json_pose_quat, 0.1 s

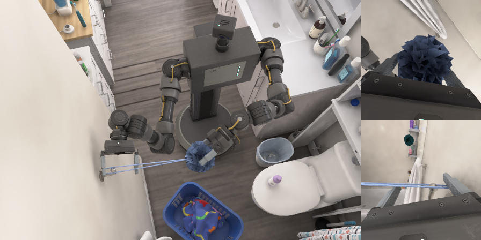R 568 -562 1499, 99 -12 -7, -9 -93 35, 110. L 577 -253 1481, 39 -87 -30, 62 1 78, 106. Camera 854 -359 2559, -38 6 -92, 24 97 -4
{"right": {"position": [0.568, -0.562, 1.499], "rotation": [0.163, 0.726, 0.085, 0.663], "gripper": 0.110}, "left": {"position": [0.577, -0.253, 1.481], "rotation": [0.589, 0.702, 0.397, -0.057], "gripper": 0.106}}

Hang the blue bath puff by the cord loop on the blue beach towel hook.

{"right": {"position": [0.570, -0.568, 1.486], "rotation": [0.147, 0.731, 0.066, 0.663]}, "left": {"position": [0.575, -0.254, 1.480], "rotation": [0.559, 0.702, 0.429, -0.102], "gripper": 0.097}}
